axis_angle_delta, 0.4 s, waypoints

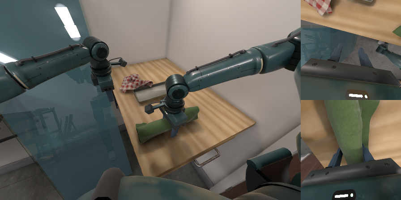R 362 -177 837, 0 -1 -100, 99 15 0, 54. L 554 41 915, 13 2 -99, -98 -14 -13, 49. Base. Head -16 42. Camera 110 -23 1250, 72 -20 -67, -27 -96 0

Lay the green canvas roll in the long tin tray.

right position: 0.0 0.0 0.0; rotation: 0.75 -0.61 0.25 0.1; gripper: 4.6
